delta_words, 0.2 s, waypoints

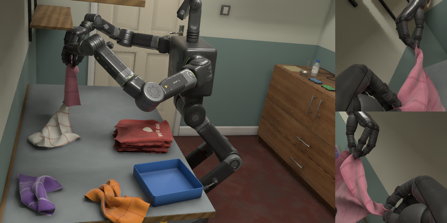R -408 486 1723, -18 90 -40, -38 -44 -82, 0, tips 18 50 122, 23 61 125, 4 46 126, -13 49 122, -27 50 110. L -361 486 1528, -30 90 31, 62 43 -65, 0, tips 16 -35 124, 22 -49 125, 5 -47 125, -13 -47 122, -28 -49 109. Base. Camera 784, 5 40 92, 99 -13 0

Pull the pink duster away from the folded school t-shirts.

R right 0t502533479i497482493m501489493l500500500 L tipaway 0t504464481i496523488m500511494r500500500l500500500 B500500500
